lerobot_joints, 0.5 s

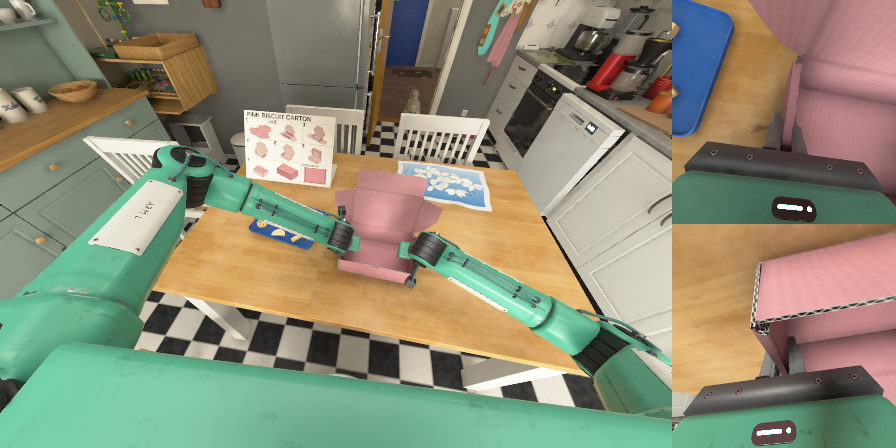R joints 38 40 -62 111 23 -82 69, 583 -200 39, 50 -8 -86, 14 99 -1, 12. L joints 85 17 -123 97 43 -56 98, 610 28 27, 50 -6 -86, -13 -99 0, 9. Torso joints 656. Base. Head 6 49. Camera 134 8 684, 65 7 -75, 11 -99 0
{"right_j1.pos": 38.0, "right_j2.pos": 40.2, "right_j3.pos": -62.4, "right_j4.pos": 110.5, "right_j5.pos": 22.7, "right_j6.pos": -81.8, "right_j7.pos": 68.7, "right_grip.pos": 11, "left_j1.pos": 85.2, "left_j2.pos": 16.5, "left_j3.pos": -122.7, "left_j4.pos": 97.3, "left_j5.pos": 42.7, "left_j6.pos": -56.1, "left_j7.pos": 98.3, "left_grip.pos": 8, "t1.pos": 656.1, "forward.pos": 0.0, "left.pos": 0.0, "turn_left.pos": 0.0, "pan.pos": 6.2, "tilt.pos": 48.6}

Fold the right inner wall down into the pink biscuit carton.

{"right_j1.pos": 38.1, "right_j2.pos": 40.1, "right_j3.pos": -62.6, "right_j4.pos": 110.5, "right_j5.pos": 22.5, "right_j6.pos": -82.1, "right_j7.pos": 68.6, "right_grip.pos": 7, "left_j1.pos": 85.2, "left_j2.pos": 16.7, "left_j3.pos": -122.7, "left_j4.pos": 97.4, "left_j5.pos": 42.5, "left_j6.pos": -55.8, "left_j7.pos": 98.2, "left_grip.pos": 6, "t1.pos": 656.1, "forward.pos": 0.0, "left.pos": 0.0, "turn_left.pos": 0.0, "pan.pos": 6.1, "tilt.pos": 48.6}
